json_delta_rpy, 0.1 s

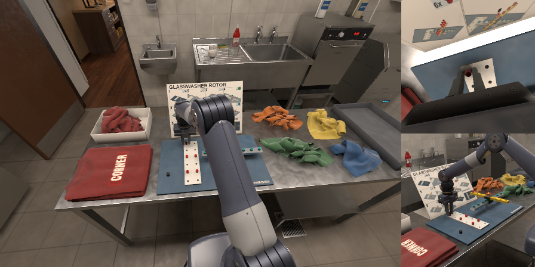R 629 166 36, 1 0 -100, 0 -100 0, 22. Base. Head -6 45. Camera 23 146 706, 70 -7 -71, -10 -100 0

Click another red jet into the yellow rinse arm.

{"arm": {"grip": 0.00}}
